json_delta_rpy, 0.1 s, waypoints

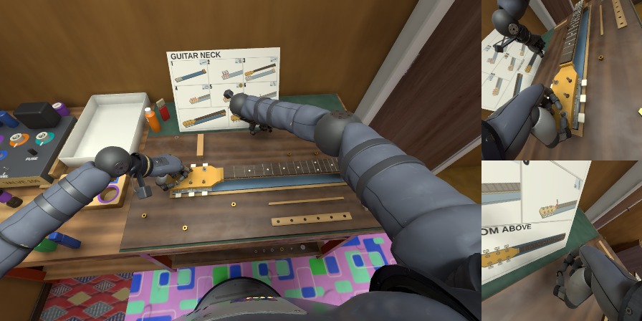R 686 -178 883, 0 0 -100, 46 -89 0, 3, tips 18 33 107, 19 58 109, 7 45 64, -10 42 58, -22 42 52. L 484 138 908, 0 0 -100, -51 86 0, 9, tips 18 -29 107, 18 -62 108, 7 -44 67, -10 -41 60, -21 -40 55. Base. Head -9 54. Camera 123 -11 1492, 58 -9 -81, -16 -99 0

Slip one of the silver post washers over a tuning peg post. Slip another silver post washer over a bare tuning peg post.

{"right": {"position": {"x": -10.9, "y": 16.2, "z": 10.6}, "rotation": {"roll": 0.1, "pitch": -0.1, "yaw": -1.3}, "grip": 0.00, "thumb": {"thumb_x": 0.3, "thumb_y": 3.3, "thumb_z": -2.3}, "index": {"index_x": 0.5, "index_y": -4.7, "index_z": -2.6}, "middle": {"middle_x": 0.0, "middle_y": 0.0, "middle_z": -0.1}, "ring": {"ring_x": -0.2, "ring_y": -0.6, "ring_z": 0.5}, "little": {"little_x": 0.8, "little_y": -0.9, "little_z": 0.9}}, "left": {"position": {"x": -0.2, "y": 0.3, "z": 6.7}, "rotation": {"roll": 0.0, "pitch": 0.1, "yaw": 0.4}, "grip": 0.12, "thumb": {"thumb_x": -0.1, "thumb_y": 0.0, "thumb_z": 0.1}, "index": {"index_x": 0.2, "index_y": -3.2, "index_z": 0.0}, "middle": {"middle_x": 0.0, "middle_y": 0.0, "middle_z": 1.0}, "ring": {"ring_x": 0.0, "ring_y": 0.0, "ring_z": 1.0}, "little": {"little_x": 0.0, "little_y": 0.0, "little_z": 1.0}}, "head": {"pan": 0.8, "tilt": 0.0}}
